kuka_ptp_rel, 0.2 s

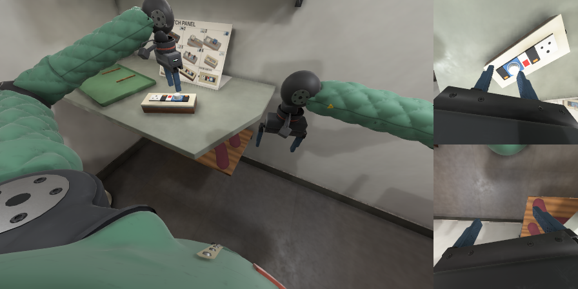R joints 85 33 -81 130 -88 97 -96, 531 -13 806, -2 -1 -100, -21 98 0, 110. L joints 71 74 -49 125 98 -111 25, 575 423 922, 1 0 -100, 43 90 1, 50. Torso joints 437. Base. Camera 132 36 1194, 61 28 -74, 41 -91 0

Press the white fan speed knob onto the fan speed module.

R: PTP_REL {A1 -0.18, A2 0.00, A3 -0.17, A4 -0.01, A5 -0.28, A6 -0.11, A7 -0.04}
L: PTP_REL {A1 1.99, A2 0.07, A3 0.40, A4 4.03, A5 3.58, A6 -0.73, A7 4.88}
SET_torso({t1 2.7})
